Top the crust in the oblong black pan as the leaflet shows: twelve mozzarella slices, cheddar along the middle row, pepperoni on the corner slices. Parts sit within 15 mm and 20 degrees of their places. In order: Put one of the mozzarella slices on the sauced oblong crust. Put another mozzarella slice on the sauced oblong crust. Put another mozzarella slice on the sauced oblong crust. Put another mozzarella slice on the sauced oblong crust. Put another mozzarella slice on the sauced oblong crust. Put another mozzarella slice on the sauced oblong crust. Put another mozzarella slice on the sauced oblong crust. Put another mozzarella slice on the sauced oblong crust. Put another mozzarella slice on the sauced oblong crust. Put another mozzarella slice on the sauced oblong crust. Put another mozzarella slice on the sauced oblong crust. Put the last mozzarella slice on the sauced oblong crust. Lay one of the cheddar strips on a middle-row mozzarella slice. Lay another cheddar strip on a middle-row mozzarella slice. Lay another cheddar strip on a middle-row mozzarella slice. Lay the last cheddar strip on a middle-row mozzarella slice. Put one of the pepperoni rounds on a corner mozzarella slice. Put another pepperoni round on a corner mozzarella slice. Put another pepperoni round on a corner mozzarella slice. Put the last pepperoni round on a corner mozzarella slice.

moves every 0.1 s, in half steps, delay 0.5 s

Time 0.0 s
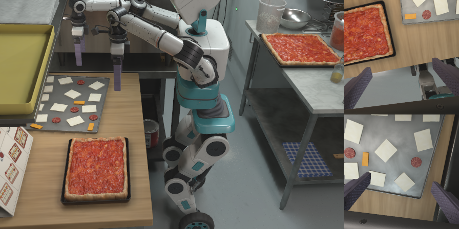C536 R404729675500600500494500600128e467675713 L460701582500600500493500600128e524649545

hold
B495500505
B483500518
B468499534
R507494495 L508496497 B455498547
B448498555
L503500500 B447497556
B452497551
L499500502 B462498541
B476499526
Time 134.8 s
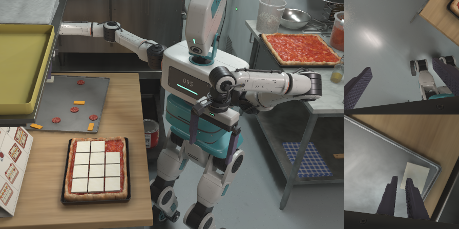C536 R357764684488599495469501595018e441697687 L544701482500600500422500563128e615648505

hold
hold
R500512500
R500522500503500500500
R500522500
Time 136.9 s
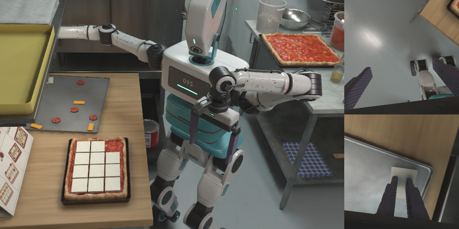C536 R353771686487599498480499598018e437699682 L544701482500600500422500563128e615648505

hold
hold
hold
hold
hold
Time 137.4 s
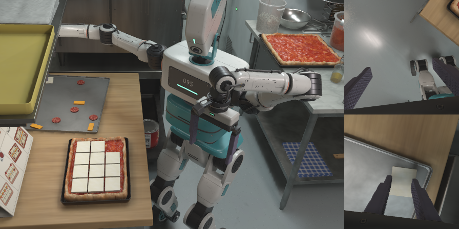C536 R353768686486599498480500598052e437699683 L544701482500600500422500563128e615648505

hold
R499512502
R499524504500500500497
R500524503
R502518501
R500510500
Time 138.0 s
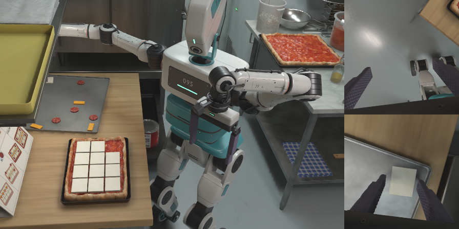C536 R353767686486599498480499598066e437698683 L544701482500600500422500563128e615648505

R500506500500500500497
R500504500
R500502500500500500497
hold
R500500500500500500497
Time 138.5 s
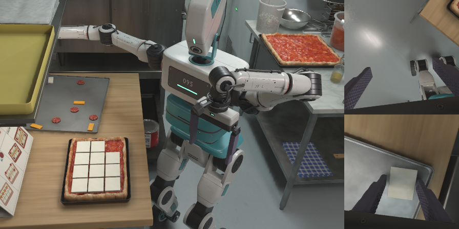C536 R353772687486599498480499598063e437699682 L544701482500600500422500563128e615648505

hold
hold
R500500500500500500497
hold
hold
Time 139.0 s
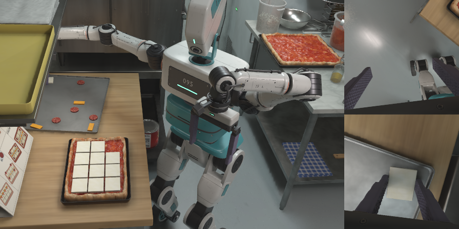C536 R353773687486599498480499598056e437699682 L544701482500600500422500563128e615648505

R500500500500500500497
hold
hold
hold
R500500500500500500497
R500500500500500500496
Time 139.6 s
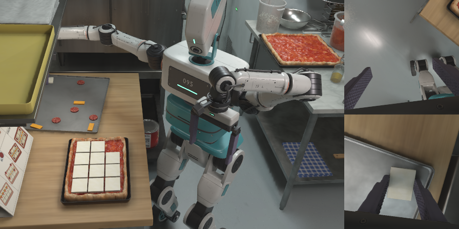C536 R353773687486599498480499598052e437699682 L544701482500600500422500563128e615648505

hold
hold
hold
R500484500
R503468497
R516462482500492500500
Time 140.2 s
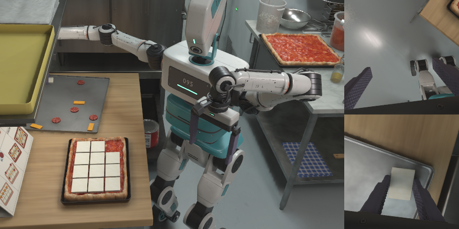C536 R353773687486599498480499598048e437699682 L544701482500600500422500563128e615648505

R531466461500484500500
R548478439502478501500e541492547
R561490424503474500500
R568498416501474498500
R568500416501474498500
R568500416500472500500
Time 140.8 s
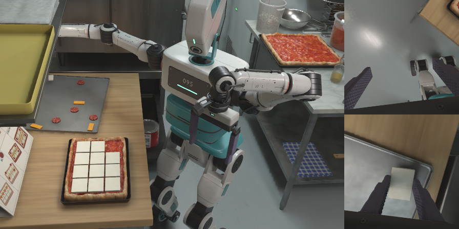C536 R354767685486599497477499597048e438698684 L544701482500600500422500563128e615648505

R566500415498472499500
R566502415498474499500
R566502415501474498500e505504504
R565500416501472498500e497510500
R566500415500472500500
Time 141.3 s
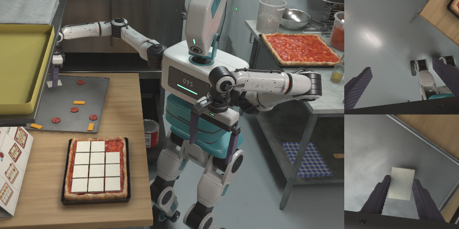C536 R370764665486599497456496590048e449695695 L544701482500600500422500563128e614648504

R566502415500474500500
R568502416500474500500
R567500417500472500500
R567498417500472500500
R565494416500472500500
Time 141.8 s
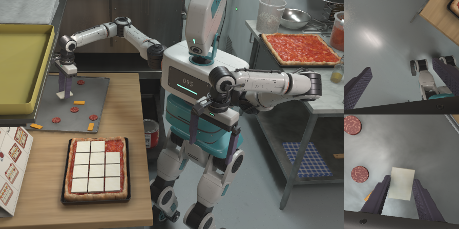C536 R388764642486599495434495575048e452695697 L544701482500600500422500563128e615648504

R565488416500474500500
R564480418500474500500
R565476419500472500500
R565480419500472500500
R565486416502474501500
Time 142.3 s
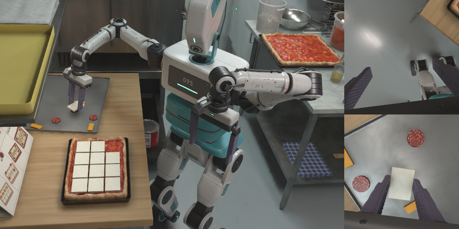C536 R407764618486599492417493556048e446695692 L544701482500600500422500563128e615648504

R565492416502474501500
R565498416499472502500
R565500416499472502500
R568500416500474500500e469508393
R566500415499474502500
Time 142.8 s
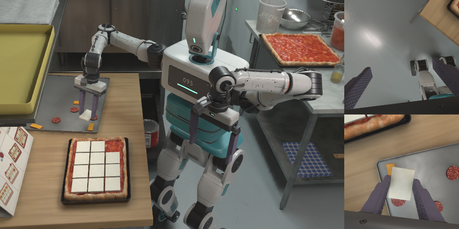C536 R425759596488599490406492532048e433698678 L544701482500600500422500563128e615648504

R565502419499474502500
R554508433499478502500
R542512449500482500500
R526514467498488499500
R513514482497492500500
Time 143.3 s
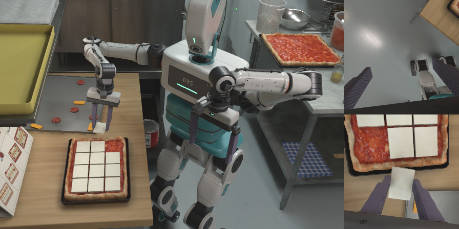C536 R443758572489599487401490508048e421702649 L544701482500600500422500563128e615648504

R505508494
hold
R500500500
hold
R500502500
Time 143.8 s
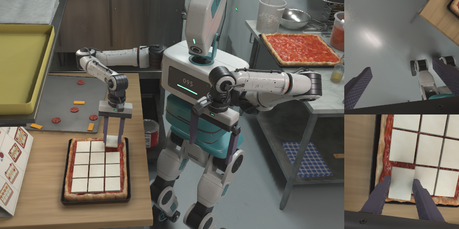C536 R456760556490598486401488489048e420704627 L544701482500600500422500563128e615648505

R500510500
R500518500501500498512
R500514500
R500508500
hold
hold
